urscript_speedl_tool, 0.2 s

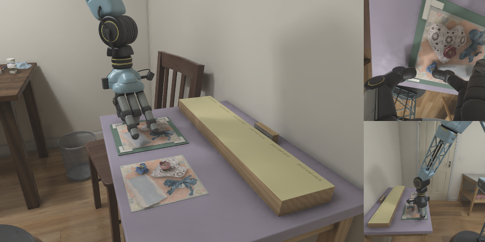R -166 353 755, 3 100 -4, 55 -5 -83, 34, tips 0 -30 158, 30 122 159, 0 27 159, -30 122 159. Base. Camera 373, 0 42 91, 100 -1 0

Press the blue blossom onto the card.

speedl(in_tool([0.001, 0.002, 0.011, 0.00, 0.00, 0.00]), a=5)
rq_move(197)
set_thumb([0.000, 0.000, 0.000])
set_index([0.000, 0.000, 0.000])
set_middle([0.000, 0.001, 0.005])
set_ring([0.000, 0.000, 0.000])
set_base([0.000, 0.000, 0.00])
